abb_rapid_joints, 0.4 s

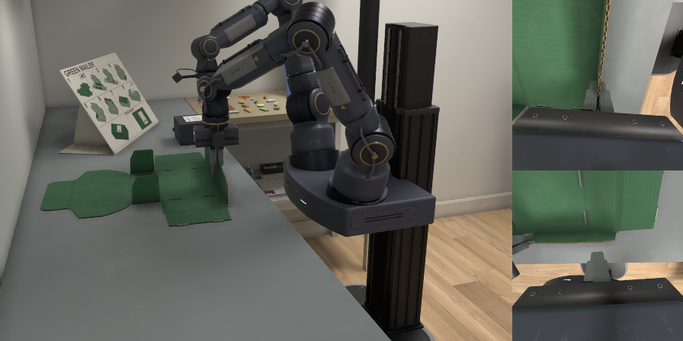R joints -27 9 -17 110 -7 62 16, 384 -162 114, 2 20 -98, -7 -98 -20, 0. L joints -15 34 19 102 -32 61 -42, 414 34 42, 1 0 -100, -100 7 -1, 3. Torso joints 385. Base. Camera 729 1421 530, -28 -90 -33, -95 30 -2
T_ROB_R: MoveAbsJ [-26.7,8.9,-17.5,109.7,-6.5,62.1,16.3], vmax, fine, tool0;
T_ROB_R: g_MoveTo 0.0;
T_ROB_L: MoveAbsJ [-15.3,34.2,19.3,101.9,-32.1,60.7,-42.2], vmax, fine, tool0;
T_ROB_L: g_MoveTo 2.7;
Set_torso [384.6];
Set_base [0.0,0.0,0.0];

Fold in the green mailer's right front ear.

T_ROB_R: MoveAbsJ [-25.2,10.1,-17.9,116.1,-6.5,54.8,15.0], vmax, fine, tool0;
T_ROB_R: g_MoveTo 1.2;
T_ROB_L: MoveAbsJ [-15.2,35.4,18.8,102.3,-32.6,59.8,-41.9], vmax, fine, tool0;
T_ROB_L: g_MoveTo 3.3;
Set_torso [383.7];
